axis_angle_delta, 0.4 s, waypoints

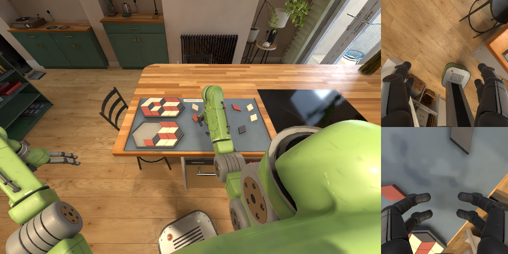R 498 -317 61, 1 1 -100, -100 -6 -1, 47, tips 18 -31 131, 18 31 131, -18 31 131, -18 -31 131. L 508 381 153, 0 0 -100, 29 -96 0, 126, tips 18 74 147, 18 -74 147, -18 -74 147, -18 74 147. Base. Head -25 53. Camera 101 -31 710, 55 -25 -80, -42 -91 0

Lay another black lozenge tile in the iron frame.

right position: -2.4 -11.5 -1.9; rotation: -0.02 0.01 1.00 20.2; gripper: 4.6; thumb: 0.0 0.0 0.0; index: 0.0 0.0 0.0; middle: 0.0 0.0 0.0; ring: 0.0 0.0 0.0
left position: 0.0 0.0 0.0
base: 0.0 0.0 0.0
